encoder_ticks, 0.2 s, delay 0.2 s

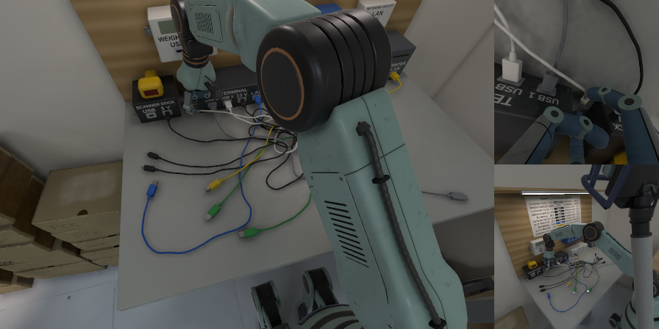R joints -16 33 64 2 61 -69, 607 194 898, 14 12 -98, 10 99 14, 36, tips 0 28 102, 22 12 147, -21 12 147. Torso joints 133. Base. Head -15 56. Camera 55 192 1371, 54 -14 -83, -26 -97 0
1864,2423,2782,2066,2745,1263,36,0,28,102,22,12,147,-21,12,147,133,0,0,2048,1879,2684

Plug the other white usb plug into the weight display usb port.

1862,2423,2837,2066,2689,1263,36,0,28,102,22,12,146,-21,13,147,133,0,0,2048,1879,2684
